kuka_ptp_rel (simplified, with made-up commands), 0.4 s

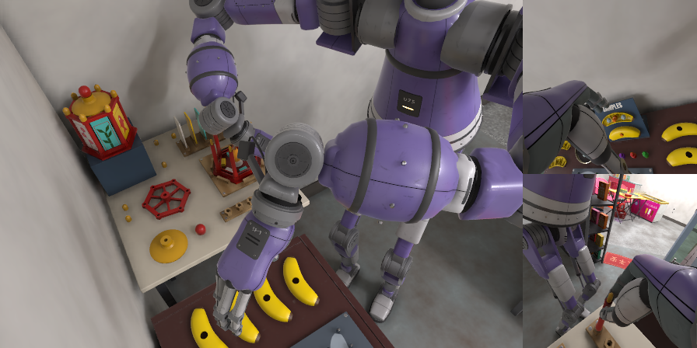R joints 92 78 -105 120 117 -62 -66, 233 -233 915, -34 -5 -94, -13 99 0, 0, tips 15 37 125, 16 60 125, 7 44 73, -10 40 65. L joints 111 16 -84 81 -122 81 -115, 605 -7 1113, 0 0 -100, -100 0 0, 96, tips 15 12 123, 21 -106 124, 4 -106 125, -13 -107 122. Torso joints 487. Base. Camera 759 192 1632, -48 -46 -75, -61 79 -8

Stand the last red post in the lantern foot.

R: PTP_REL {A1 2.07, A2 5.25, A3 3.03, A4 1.21, A5 2.33, A6 -6.14, A7 -1.39}
R: SET_thumb({thumb_x 0.0, thumb_y 3.3, thumb_z -1.1})
R: SET_index({index_x 0.1, index_y -3.2, index_z -1.2})
R: SET_middle({middle_x 0.0, middle_y 0.1, middle_z -2.3})
R: SET_ring({ring_x 0.0, ring_y 0.1, ring_z -2.2})
L: PTP_REL {A1 0.01, A2 -0.07, A3 -0.01, A4 -0.07, A5 0.00, A6 0.00, A7 -0.01}
